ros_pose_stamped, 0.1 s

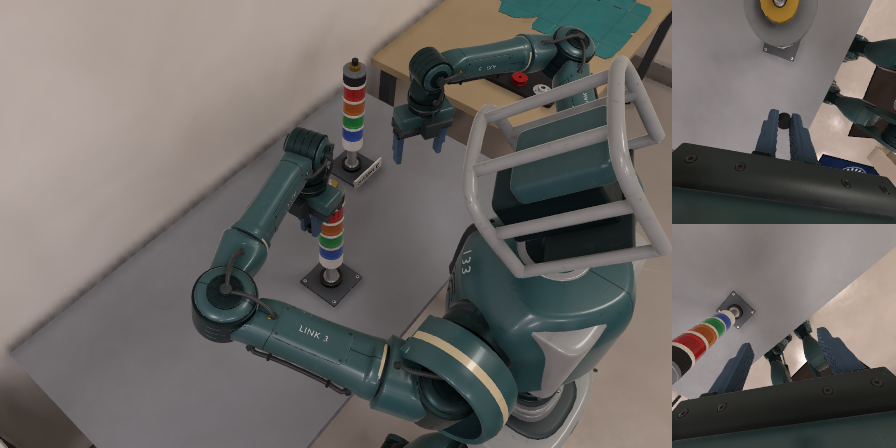R 383 -216 370, 0 0 -100, -49 -87 0, 80. L 432 61 351, 0 0 -100, -100 -9 0, 15. Base. Camera -38 552 1239, 39 -47 -79, -77 -64 0
right_pose: {position: {x: 0.3830, y: -0.2165, z: 0.3697}, orientation: {x: 0.967, y: -0.253, z: -0.001, w: 0.001}}
right_gripper: {position: 0.0797}
left_pose: {position: {x: 0.4325, y: 0.0611, z: 0.3508}, orientation: {x: -0.738, y: 0.674, z: 0.000, w: 0.001}}
left_gripper: {position: 0.0149}
base: {forward: 0.0000, left: 0.0000, turn_left: 0.000}

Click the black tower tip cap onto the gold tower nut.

right_pose: {position: {x: 0.3833, y: -0.2165, z: 0.3695}, orientation: {x: 0.967, y: -0.253, z: -0.001, w: 0.001}}
left_pose: {position: {x: 0.4501, y: 0.0170, z: 0.3782}, orientation: {x: -0.750, y: 0.662, z: 0.001, w: 0.001}}
left_gripper: {position: 0.0077}
base: {forward: 0.0000, left: -0.0001, turn_left: 0.000}
